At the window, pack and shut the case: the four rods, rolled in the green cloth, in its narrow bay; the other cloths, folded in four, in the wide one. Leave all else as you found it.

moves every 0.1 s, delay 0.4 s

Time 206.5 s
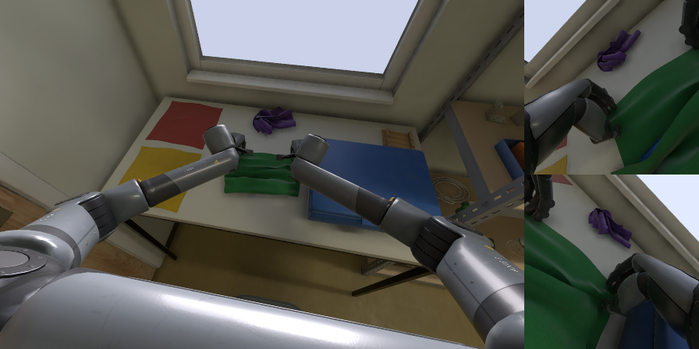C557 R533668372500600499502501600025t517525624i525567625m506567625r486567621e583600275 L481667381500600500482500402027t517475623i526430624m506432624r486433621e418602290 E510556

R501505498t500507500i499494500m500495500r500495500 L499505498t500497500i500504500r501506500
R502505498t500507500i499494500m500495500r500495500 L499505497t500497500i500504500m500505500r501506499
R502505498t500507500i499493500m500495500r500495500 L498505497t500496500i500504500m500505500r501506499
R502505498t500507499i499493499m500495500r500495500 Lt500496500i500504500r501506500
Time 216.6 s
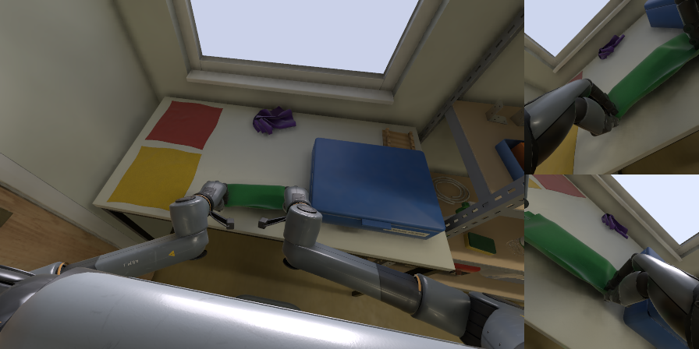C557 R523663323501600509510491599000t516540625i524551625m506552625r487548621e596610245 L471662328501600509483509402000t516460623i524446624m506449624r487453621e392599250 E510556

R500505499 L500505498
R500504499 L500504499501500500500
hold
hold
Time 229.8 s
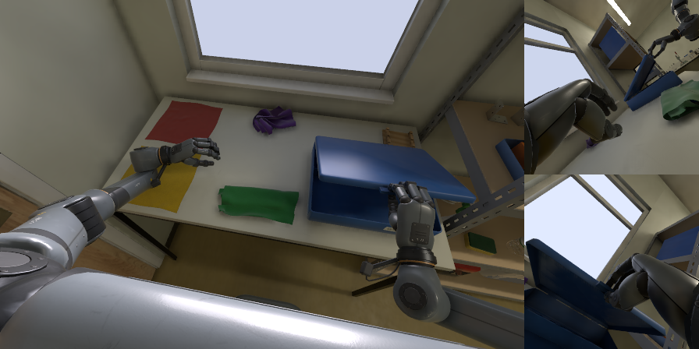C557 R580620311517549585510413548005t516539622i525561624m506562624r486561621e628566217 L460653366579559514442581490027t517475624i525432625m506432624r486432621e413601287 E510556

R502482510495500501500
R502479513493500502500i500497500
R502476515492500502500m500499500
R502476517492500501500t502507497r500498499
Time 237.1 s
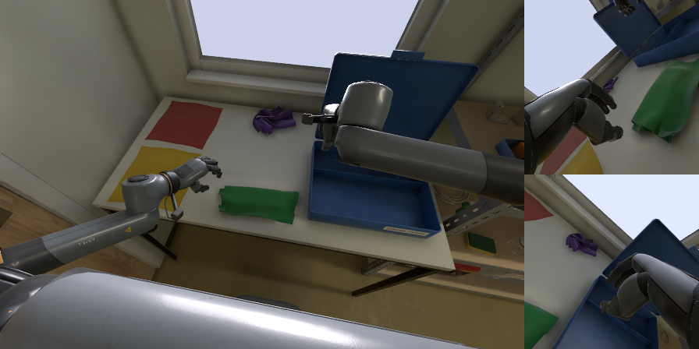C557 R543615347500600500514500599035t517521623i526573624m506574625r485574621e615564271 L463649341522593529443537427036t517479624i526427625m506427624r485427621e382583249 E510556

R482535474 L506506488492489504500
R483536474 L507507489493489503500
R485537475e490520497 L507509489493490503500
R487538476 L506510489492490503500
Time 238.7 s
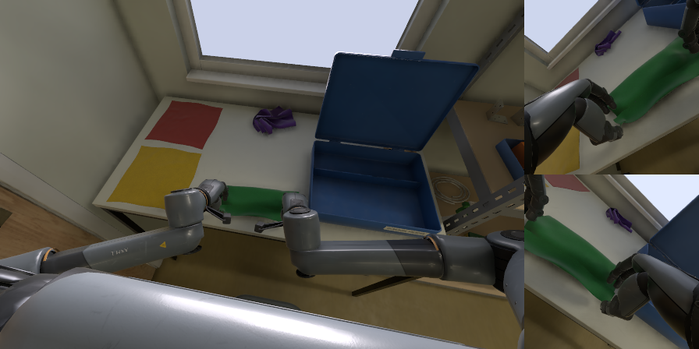C557 R521661315499600501512500599035t517521623i526573624m506574625r485573621e604592266 L470658325500600500482500402036t517479624i526427625m506427624r485427621e388593255 E510556

R499503499499500500500t500504500i500498500m500499500 L502504498499500501500t500501500i500501500m500502500
R499503499t500499500m500499500 L502505498
R500504499499500500500t500503500 L503505498
R500504499t500498500 L503505498
R499504499 L502505498499500500500
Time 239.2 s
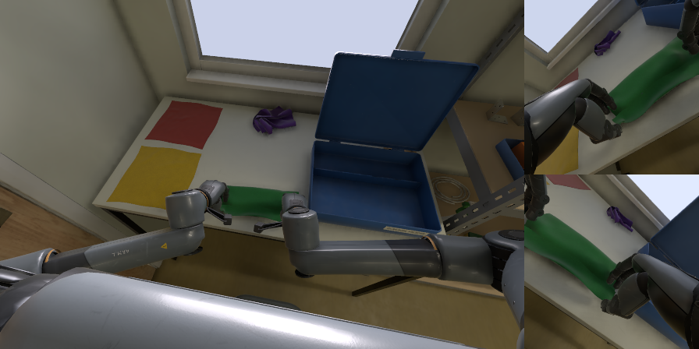C557 R521662315500600499512500599033t517523623i526573624m506572624r485572621e603593266 L470659325500600500482500402030t517475623i526429625m506428624r485429621e389593255 E510556

R499504499 L501505499
R500504500 L500505500
R500504500 L500506500
R500504500 L500506499
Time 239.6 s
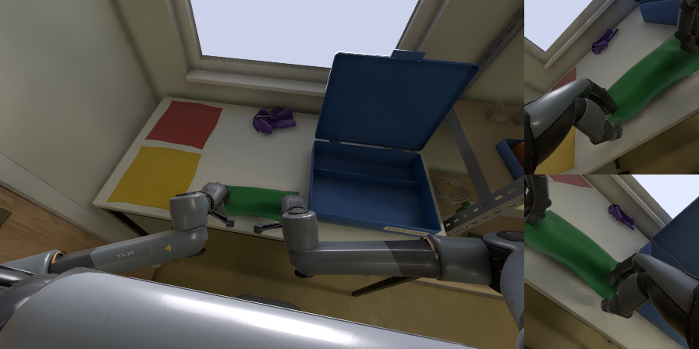C557 R520663314500600498512502599030t517524623i526571624m506571624r485572621e603593266 L471661324500600499482499402032t517478623i526429625m506429624r485429621e390595255 E510556

R500503500 L500505499
R500503500 L500505500
R500503500 L500505500
R500503500 L500504500
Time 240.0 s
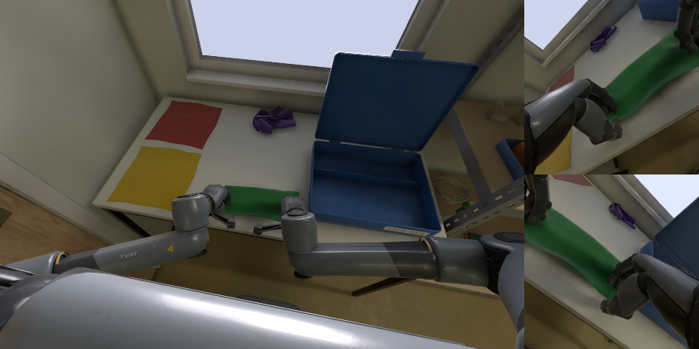C557 R520665314500600498512502599032t517522623i526571624m506571624r485572621e602594266 L471664324499600498482498402032t517478623i526429625m506429624r485429621e390596255 E510556

hold
hold
hold
hold
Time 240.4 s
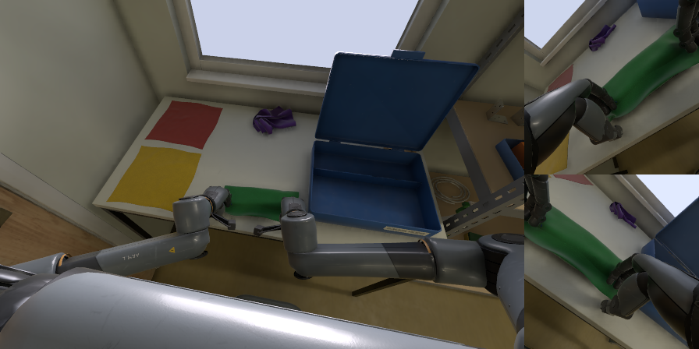C557 R520667314500600498512502599032t517522623i526571624m506571624r485572621e602595266 L471666324499600498482498402032t517478623i526429625m506429624r485429621e391597255 E510556

R500501500 L500501500
R500502500 L500502500
R500503500 L500503500
R500503500499500500500
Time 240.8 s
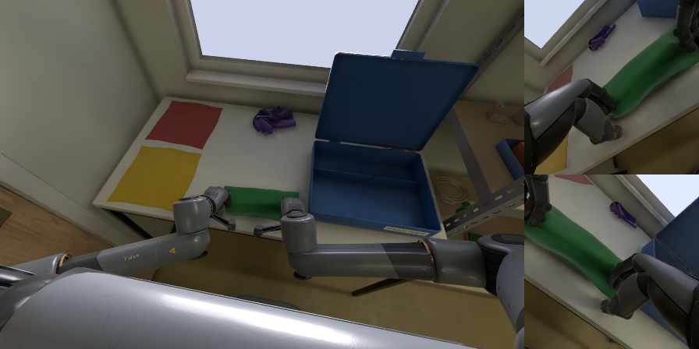C557 R520667314500600498512502599032t517522623i526571624m506571624r485572621e602595266 L471666324499600498482498402032t517478623i526429625m506429624r485429621e391597255 E510556

hold
Ri500501501m500500501
R500502499
hold
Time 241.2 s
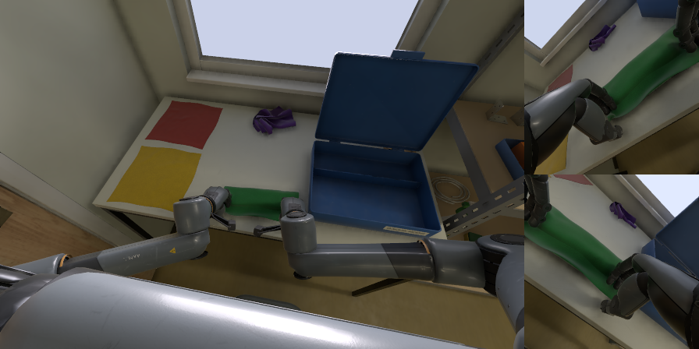C557 R520667315500600499512501599032t517522623i526570624m506571624r485572621e602595266 L471666324500600499482499402032t517478623i526429625m506429624r485429621e391597255 E510556

hold
Rt500504500i499494500m500495500r500495500 Lt500496500i500504500m500505500r500504500
R500503500
Rt500504501i499493500m500494500r500495500 Lt500496500i500504500m500505500r500504500
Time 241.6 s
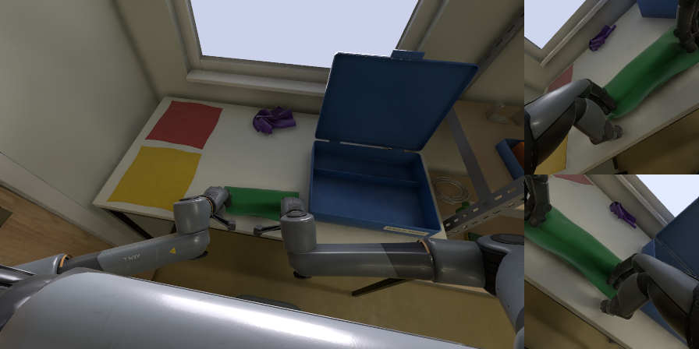C557 R520667315500600498512501599032t517522623i526570625m506571625r485572621e601595266 L471666324500600499482499402032t517478623i526430624m506429624r485429621e391597255 E510556

Rt500504500i499494500m500495500r500495500 Lt500496500i500504500m500505500r500504500
R501502499t500504500i499494500m500495500r500495500 Lt500496500i500504500m500505500r500504500
Rt500505500i499493500m500495500r500495500 Li500504500m500505500r500504500
Rt500505500i499493500m500495500r500495500 Lt500496500i500504500m500505500r500504500
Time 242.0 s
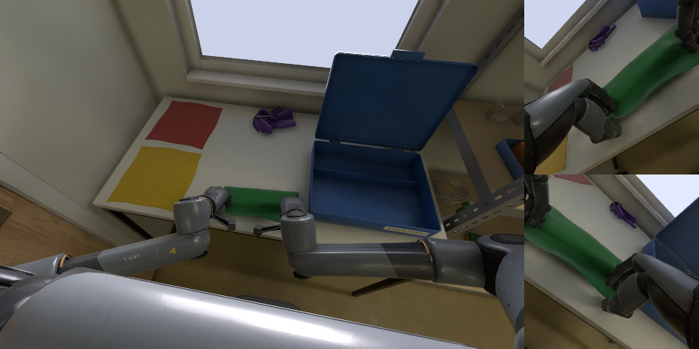C557 R520667315500600499512501599026t517525623i525567625m506567625r486568621e601595266 L471666324500600499482499402027t517475623i525432624m506432624r486432621e391597255 E510556

Rt500505500i499493500m500495500r500495500 Lt500496500i500504500m500505500r500504500
Rt500505500i499493500m500495500r500495500 Lt500496500i500504500m500505500r500504500
Rt500505500i499493499m500495500r500495500 Lt500496500i500504500m500505500r500504500
Rt500505500i499493499m500495500r500495500 Lt500496500i500504500m500505500r500504500
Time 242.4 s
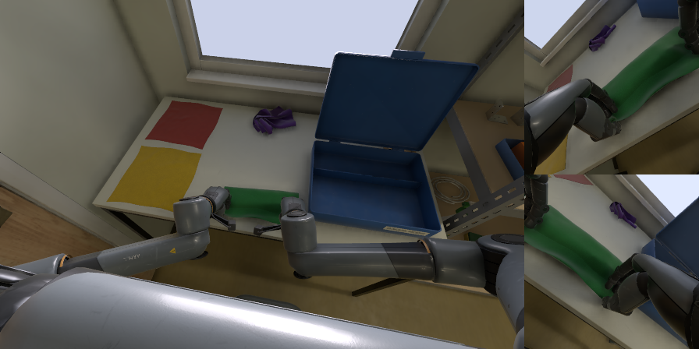C557 R520667315500600498512502599013t517530624i525559625m506561625r486562621e602595266 L471666324500600499482499402016t517471623i525437624m506439625r486437621e391597255 E510556

Rt500506500m500495500r500495500 Lt500496500i500504500m500505500r500504500
R500502500t500506500m500495500r500495500 Lt500495500i500504501m500505500r500504500
Rt500508499m500494500r500495500 L500503500t500495500i500504501m500506500r500504500
Rt500508499i500499500r500495500 Lt500494500i500505500r500504500
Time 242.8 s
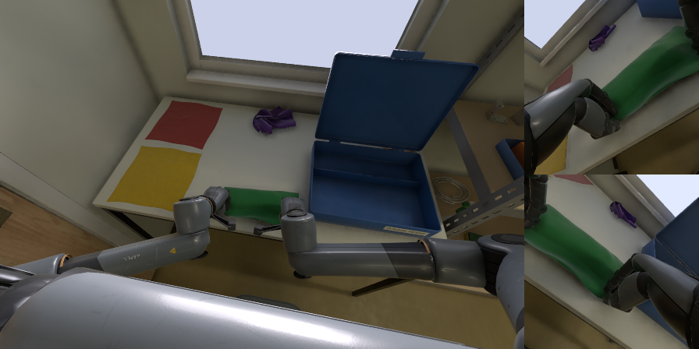C557 R520667315500600498512502599002t517535624i524552625m506555625r487557621e602595266 L471666324500600499482499402008t517467623i525441624m506444625r486441621e391597255 E510556

Rt500509498i500499500m500498499 L499503499i499507499r500505500
Rt502519493i499492497m500495497 L499503499t501491497m500504498r501506500
Rt503528488i499486494m500492495 Lt502480493i499512496m500507496
Rt503530486i499484493m500490495 Lt503471488i499517493m500510495
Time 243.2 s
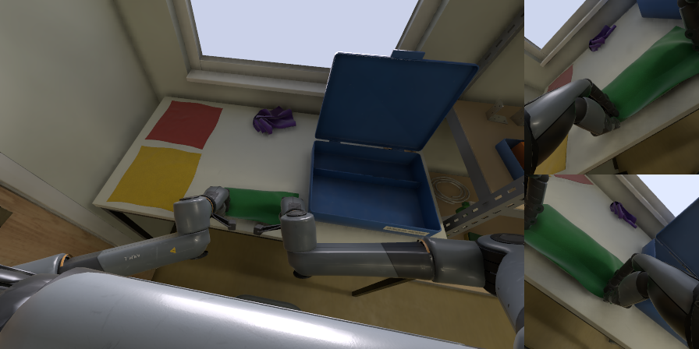C557 R520667315500600498512502599000t517538625i524549624m506550625r487551621e601595266 L471666324500600499482499402000t517464624i524445625m506449625r487446621e391597255 E510556

Lt504469487i499518492m500510495
L500502500
Rt505526488
R500502501
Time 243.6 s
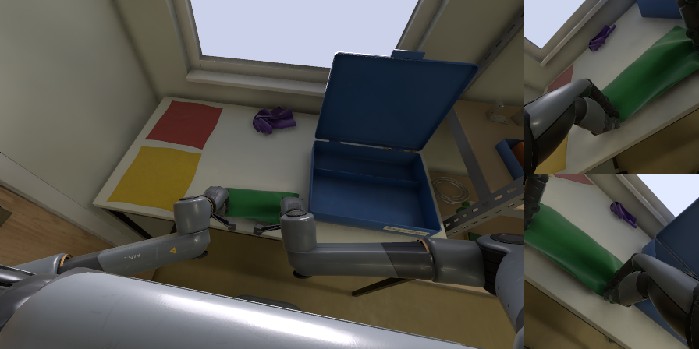C557 R520667315500600498512502599000t517541624i524550625m506550625r487547621e601595266 L471666324500600499482499402000t516463625i524448625m506450625r487452621e391597255 E510556

L499502502
R501503501
L500503502
R501502501
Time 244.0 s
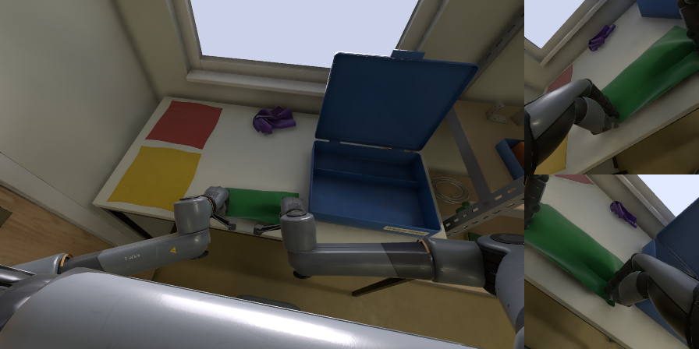C557 R520667315500600498512502599000t516543623i524550625m506547624r487547621e601595266 L471666324500600498482498402000t516462624i524448625m506450626r487453621e391597255 E510556

R501502502
L499502501
hold
R500503501 L500503502
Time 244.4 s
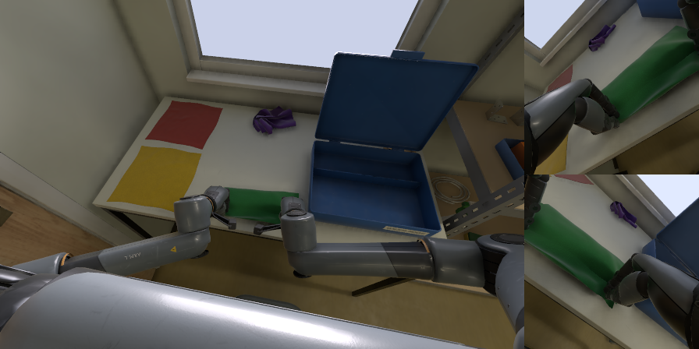C557 R520667315500600498512502599000t516543623i524550625m506547624r487547621e601595266 L471666325500600498482498402000t516462624i524448625m506450626r487453621e392597255 E510556

hold
hold
R501502501
hold
